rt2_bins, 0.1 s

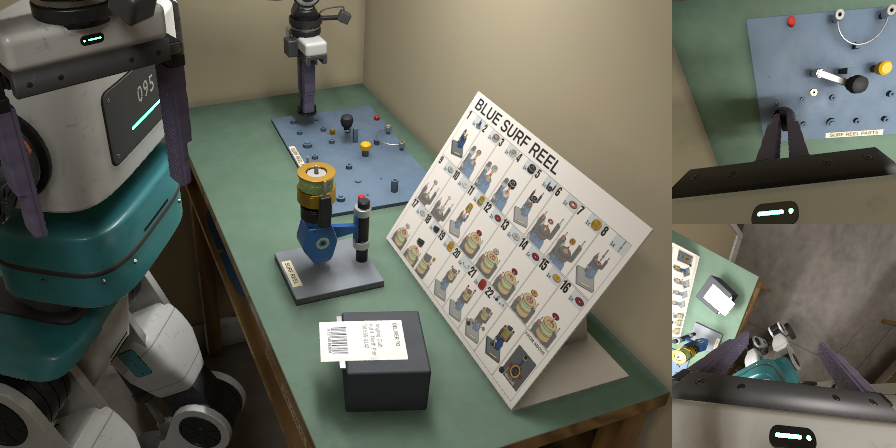R 243 -278 405, 0 0 -100, -63 -78 0, 128. L 192 665 57, 0 0 -100, 56 -83 0, 12. Base. Camera 552 -786 757, -16 81 -56, 98 20 1

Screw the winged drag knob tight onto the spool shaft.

0 128 128 128 128 128 128 0 132 116 137 128 128 121 255 128 128 128
